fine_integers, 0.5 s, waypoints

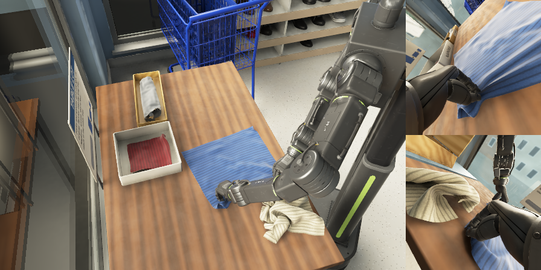R 202 281 818, 0 29 -96, 46 85 26, 0, tips 12 31 105, 16 41 105, 3 40 106, -10 38 102, -23 40 92. L 369 421 814, 2 -1 -100, -82 56 -2, 0, tips 12 -31 105, 18 -42 105, 6 -43 106, -11 -38 102, -23 -40 92. Base. Camera 133 1060 1906, 31 -60 -74, -90 -43 -3
20196,28061,81753,-7180,-29542,-4412,0,1162,3071,10502,1643,4056,10490,274,3971,10637,-1031,3811,10247,-2326,3992,9197,36853,42137,81372,-14596,27680,-294,0,1220,-3139,10527,1822,-4194,10546,587,-4266,10554,-1085,-3831,10231,-2342,-3980,9170,0,0,0

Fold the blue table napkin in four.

20201,28052,81730,-7181,-29539,-4411,47,1500,5340,9546,1632,2829,9985,432,3160,10203,-1033,3863,10212,-2315,4034,9185,36918,42129,82906,-14590,27682,-300,0,1579,-5807,9357,1671,-2936,9953,412,-3570,10156,-1084,-3823,10231,-2333,-3977,9170,-5,2,2
